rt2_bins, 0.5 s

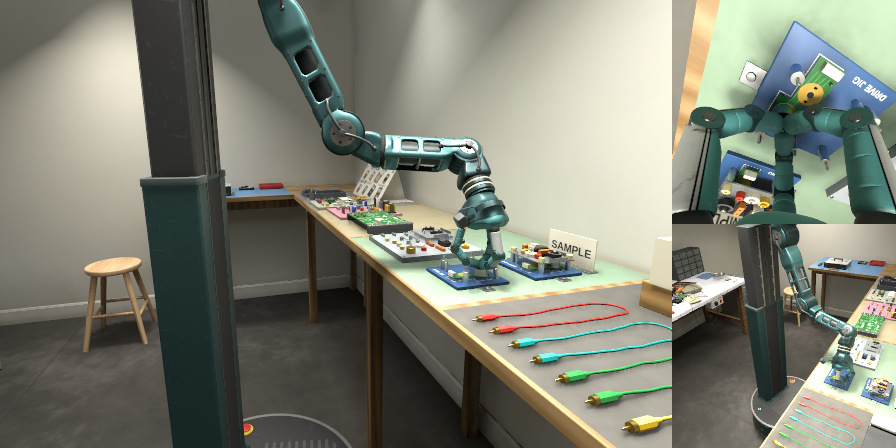R 501 -106 15, 4 1 -100, -19 98 0, 1, tips 0 -9 136, 7 4 136, -8 4 136. Base. Camera 154 -867 277, 5 98 -20, 100 -6 -2

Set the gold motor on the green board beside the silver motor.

0 128 128 131 128 128 128 242 128 125 128 130 129 128 126 130 128 128 128 128
